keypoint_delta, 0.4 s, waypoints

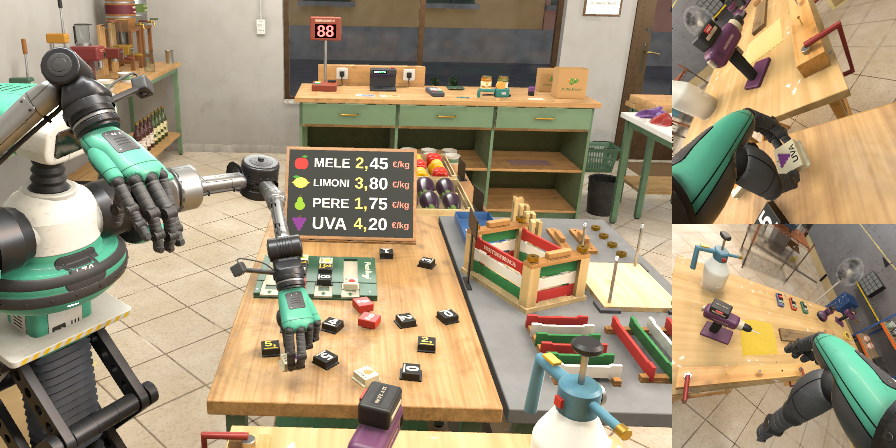R -249 313 818, 0 100 0, 82 0 -58, 96, tips 15 -12 123, 21 106 124, 4 106 125, -13 107 122, -28 104 102. L -78 715 1153, 1 100 -1, -31 1 95, 35, tips 15 -23 124, 23 -73 125, 7 -73 125, -10 -40 61, -21 -40 55. Base. Camera 775, 1 35 94, 100 -2 0

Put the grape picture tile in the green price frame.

R500500500 L479470597507500489491500514t501481495i499510498m500510497r500499496l500499497 B500500500
